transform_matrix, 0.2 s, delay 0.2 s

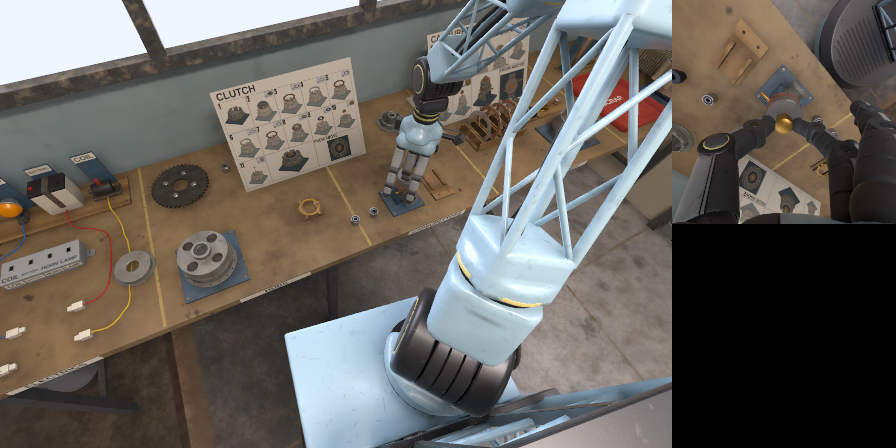R 541 -181 147, 1 0 -100, -77 64 -1, 20, tips 0 -23 175, 30 95 176, 0 20 177, -30 101 174. Camera 6 184 835, 51 -15 -85, -28 -96 0
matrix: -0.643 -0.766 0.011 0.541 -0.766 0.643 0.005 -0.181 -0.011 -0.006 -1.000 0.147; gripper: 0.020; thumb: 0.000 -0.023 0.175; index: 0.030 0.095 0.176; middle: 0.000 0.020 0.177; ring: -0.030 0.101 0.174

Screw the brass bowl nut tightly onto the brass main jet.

matrix: -0.643 -0.766 0.011 0.541 -0.766 0.643 0.005 -0.181 -0.011 -0.005 -1.000 0.141; gripper: 0.005; thumb: 0.000 -0.018 0.173; middle: 0.000 0.011 0.174; ring: -0.030 0.100 0.174
